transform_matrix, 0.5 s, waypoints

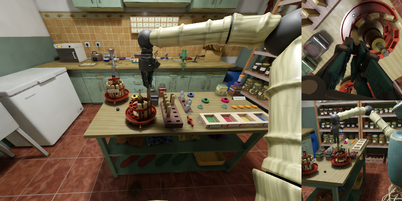R 705 -83 238, 0 0 -100, -39 92 0, 9. Base. Head -9 33. Camera 138 -14 487, 83 -13 -54, -16 -99 0
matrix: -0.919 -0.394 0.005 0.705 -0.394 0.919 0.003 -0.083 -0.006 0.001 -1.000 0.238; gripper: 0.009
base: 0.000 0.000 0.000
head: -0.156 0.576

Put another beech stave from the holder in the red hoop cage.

matrix: -0.919 -0.394 0.005 0.705 -0.394 0.919 0.003 -0.083 -0.006 0.001 -1.000 0.173; gripper: 0.000
